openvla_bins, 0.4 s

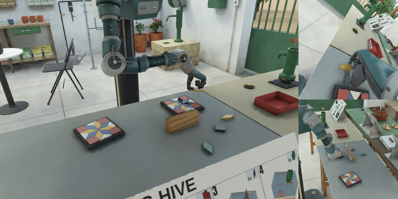R 248 -49 1138, 3 89 45, 97 -14 22, 12, tips 17 27 107, 18 65 108, 6 44 65, -10 41 58, -21 41 52. Base. Camera 1312, -3 -89 -45

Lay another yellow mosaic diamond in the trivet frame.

77 141 88 129 198 162 0 128 128 128 128 128 128 128 129 127 127 129 127 128 128 128 128 128 128
